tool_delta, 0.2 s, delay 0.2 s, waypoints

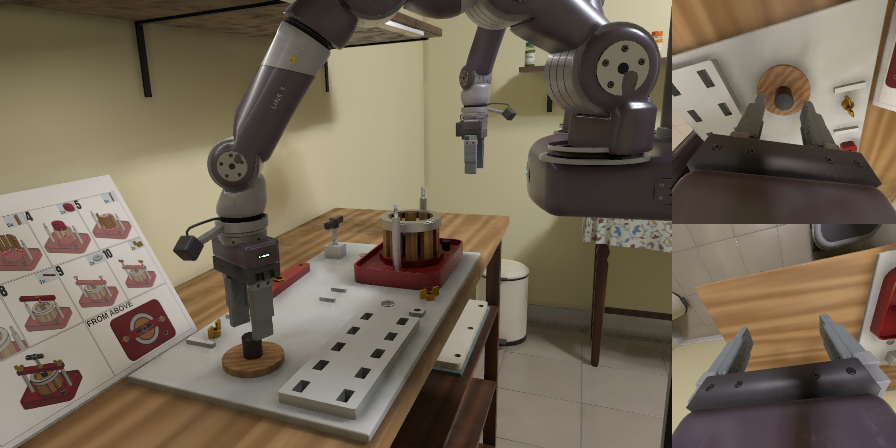R 352 193 1345, 0 100 0, -42 0 -91, 94. L -134 299 666, -1 100 1, -66 -1 76, 49. Base. Camera 1222, -1 24 97, 100 5 0

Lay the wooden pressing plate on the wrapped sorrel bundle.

R500500500500500500500 L500500516500500501500 B500500499
